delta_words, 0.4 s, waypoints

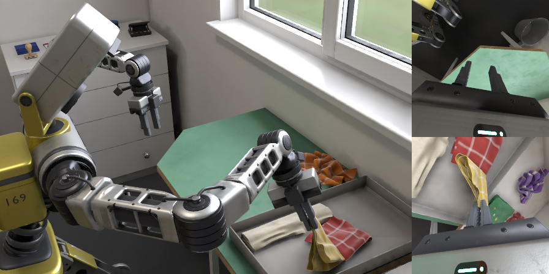R 203 743 860, 39 89 -23, 90 -42 -12, 4. L -208 743 1343, 12 99 -8, 50 1 87, 41. Base. Camera 875, -3 50 86, 100 5 0

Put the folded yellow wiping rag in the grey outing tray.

R left 22 down 18 ccw 1 tipright 3 close 2 L right 0 B500500500
